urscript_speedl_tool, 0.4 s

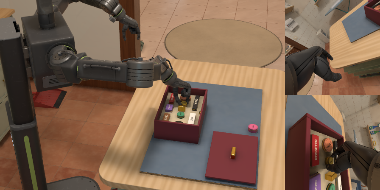R 154 1101 1640, 16 91 -37, 88 4 48, 12, tips 13 22 104, 13 56 105, 6 38 53, -8 36 47, -18 35 43. L -68 996 2039, 0 100 0, -99 0 -12, 32, tips 13 -8 104, 12 -70 106, 5 -37 62, -9 -34 55, -18 -33 50. Base. Camera 1180, -1 54 84, 100 2 0

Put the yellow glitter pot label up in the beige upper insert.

speedl(in_tool([-0.002, -0.001, 0.000, 0.00, 0.00, 0.00]), a=5) # right
rq_move(220) # right
set_thumb([-0.003, -0.032, 0.007]) # right
set_index([-0.005, 0.031, 0.008]) # right
set_middle([0.000, 0.000, 0.000]) # right
set_ring([0.000, 0.000, 0.000]) # right
set_little([0.000, 0.000, 0.000]) # right
speedl(in_tool([0.000, 0.000, 0.000, 0.00, 0.00, 0.00]), a=5) # left
rq_move(153) # left
set_thumb([0.000, 0.000, 0.000]) # left
set_index([0.000, 0.000, 0.000]) # left
set_middle([0.000, 0.000, 0.000]) # left
set_ring([0.000, 0.000, 0.000]) # left
set_little([0.000, 0.000, 0.000]) # left
set_base([0.000, 0.000, 0.000])
